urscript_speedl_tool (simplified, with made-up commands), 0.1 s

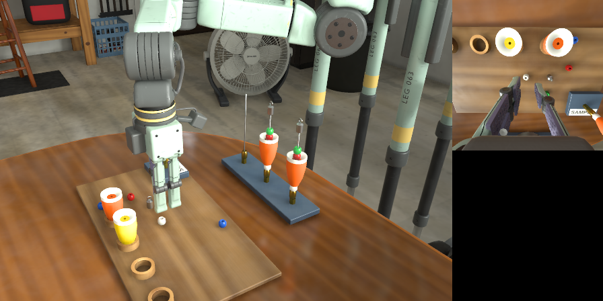R -107 431 605, 0 100 1, -51 -1 86, 27. Base. Camera 1258, 0 49 87, 100 -1 0

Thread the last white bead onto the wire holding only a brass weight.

speedl(in_tool([0.019, -0.009, 0.013, 0.00, 0.00, 0.00]), a=5)
rq_move(198)
set_base([0.000, 0.000, 0.00])
